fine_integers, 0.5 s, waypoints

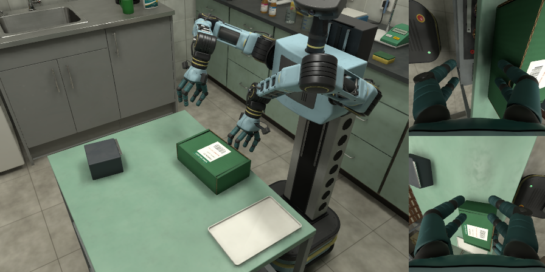R 455 -205 177, 34 4 -94, -94 -8 -34, 40, tips 19 -28 131, 19 28 131, -19 28 131, -19 -28 131. L 353 -6 41, 34 3 -94, 94 7 34, 70, tips 19 43 131, 19 -43 131, -19 -43 131, -19 43 131. Base. Camera 1005 769 850, -43 -68 -60, -84 54 0
45493,-20482,17700,-21135,19310,-3347,3956,1868,-2801,13113,1857,2774,13084,-1857,2832,13092,-1857,-2782,13082,35336,-646,4071,19645,21128,3750,6964,1865,4307,13095,1857,-4277,13099,-1857,-4290,13112,-1857,4302,13121,0,0,0

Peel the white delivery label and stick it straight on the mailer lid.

45536,-20509,17668,-21133,19316,-3334,3947,1869,-2759,13043,1857,2816,13072,-1857,2763,13076,-1857,-2783,13077,38478,-546,4068,19998,20676,3710,6988,1864,4356,13094,1857,-4232,13124,-1857,-4322,13112,-1857,4269,13122,2,2,-3
